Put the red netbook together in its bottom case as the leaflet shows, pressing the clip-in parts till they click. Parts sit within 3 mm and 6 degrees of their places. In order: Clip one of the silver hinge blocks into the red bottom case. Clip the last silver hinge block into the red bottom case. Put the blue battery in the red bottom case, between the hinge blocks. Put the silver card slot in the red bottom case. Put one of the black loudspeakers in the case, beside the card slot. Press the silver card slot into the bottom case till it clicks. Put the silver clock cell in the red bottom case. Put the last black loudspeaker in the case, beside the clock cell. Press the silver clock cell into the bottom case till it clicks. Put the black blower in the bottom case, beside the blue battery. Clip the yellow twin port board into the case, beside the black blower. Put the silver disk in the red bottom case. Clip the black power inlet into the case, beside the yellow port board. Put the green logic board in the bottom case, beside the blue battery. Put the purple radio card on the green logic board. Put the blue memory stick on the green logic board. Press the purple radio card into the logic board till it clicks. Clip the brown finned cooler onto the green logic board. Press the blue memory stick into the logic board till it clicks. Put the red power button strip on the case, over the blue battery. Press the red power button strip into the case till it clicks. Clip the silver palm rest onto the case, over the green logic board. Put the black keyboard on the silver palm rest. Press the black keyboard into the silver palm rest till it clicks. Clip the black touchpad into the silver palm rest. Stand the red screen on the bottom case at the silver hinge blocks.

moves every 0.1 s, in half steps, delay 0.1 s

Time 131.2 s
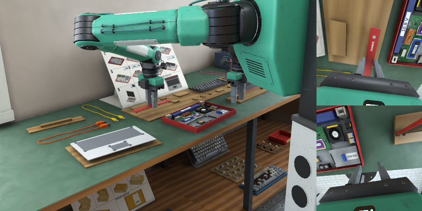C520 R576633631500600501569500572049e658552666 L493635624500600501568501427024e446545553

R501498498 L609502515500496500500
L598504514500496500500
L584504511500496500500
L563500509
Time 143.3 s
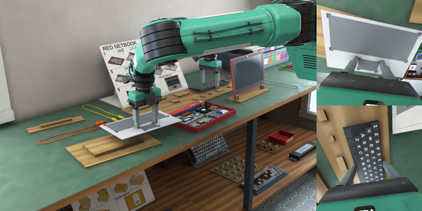C520 R558641720501600501433500574083e643555695 L488632569499600500579501562068e499543484

L594504563500494500500
L595504564500494500500e479512577
L595504564500494500500e480508584
L594504563500494500500e483512590
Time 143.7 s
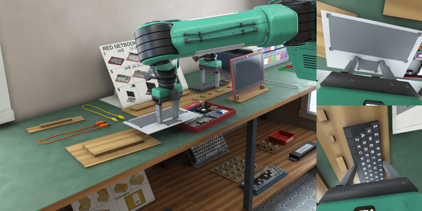C520 R558641720501600501433500574083e643555695 L508633583499600500576501566068e495545499

L594504563500494500500e488520590
L594506563500494500500e493524597
L594506563501494498500e499524600
L586504560501494498500e502520593
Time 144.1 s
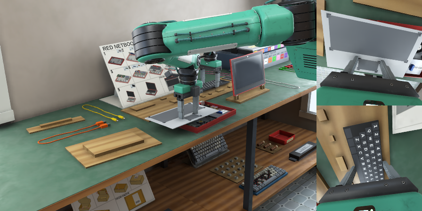C520 R558641720501600501433500574083e643555695 L528635597499600499572501569068e493550519

L573502550500496500500e507518584
L555502537e508516564
L537500523502498501500e506510541
L520498510
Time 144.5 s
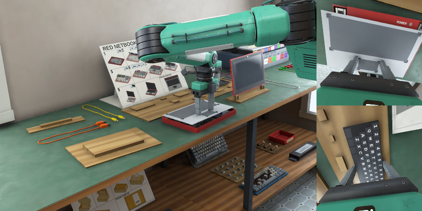C520 R558641720501600501433500574083e643555696 L542636607500600499570501571068e494553533

hold
hold
hold
hold
hold
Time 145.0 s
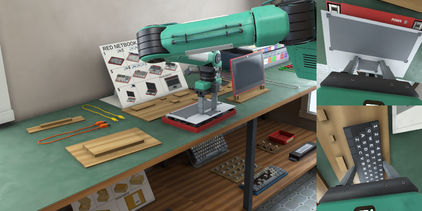C520 R558641720501600501433500574083e643555695 L543636608500600500570500571068e494553534

L501500498
hold
L501498498
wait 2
L504502502500498500500
L505506503503496499500
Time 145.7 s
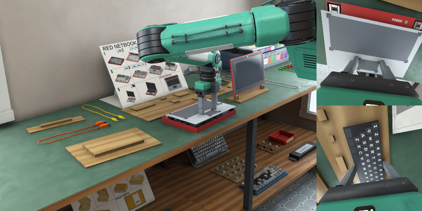C520 R558641720501600501433500574083e643555695 L543636608500600500570500572068e494553534

L506506501
L503506499
L501508498
L501512498
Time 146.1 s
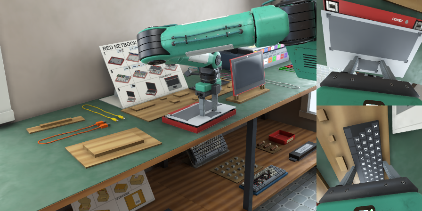C520 R558641720501600501433500574083e643555695 L544638608500600501569499573068e494554534

L501516498
L501522498
L501532498500500500500
L501540498
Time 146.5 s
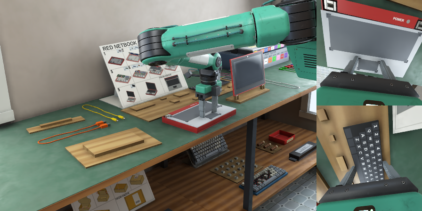C520 R559641720501600501433500574083e643555695 L544639608500600501569499573068e495555534

hold
L499538497
L499522497
L501504498498500499510
